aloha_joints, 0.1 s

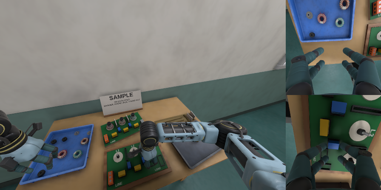R joints 62 37 -82 123 66 -94 70, 340 -76 38, 0 0 -100, 97 24 0, 28, tips 19 -22 130, 19 22 130, -19 19 130, -19 -20 130. L joints 133 88 -125 132 -84 95 -47, 346 324 175, 0 0 -100, 0 -100 0, 44, tips 19 30 131, 19 -30 131, -19 -30 131, -19 31 131. Torso joints 650. Base. Camera 139 -15 586, 80 -15 -58, -19 -98 0
[2.316, 1.539, -2.181, 2.295, -1.466, 1.658, -0.817, 0.40, 0.019, 0.030, 0.131, 0.019, -0.030, 0.131, -0.019, -0.030, 0.131, -0.019, 0.031, 0.131, 1.074, 0.637, -1.433, 2.144, 1.148, -1.644, 1.217, 0.25, 0.019, -0.022, 0.130, 0.019, 0.022, 0.130, -0.019, 0.019, 0.130, -0.019, -0.020, 0.130, 0.650, 0.000, 0.000, 0.000]

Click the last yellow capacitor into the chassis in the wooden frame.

[2.316, 1.539, -2.181, 2.296, -1.466, 1.658, -0.817, 0.40, 0.019, 0.030, 0.131, 0.019, -0.030, 0.131, -0.019, -0.030, 0.131, -0.019, 0.030, 0.131, 1.092, 0.637, -1.410, 2.157, 1.178, -1.668, 1.223, 0.26, 0.019, -0.023, 0.131, 0.019, 0.023, 0.131, -0.019, 0.022, 0.131, -0.019, -0.022, 0.131, 0.650, 0.000, 0.000, 0.000]
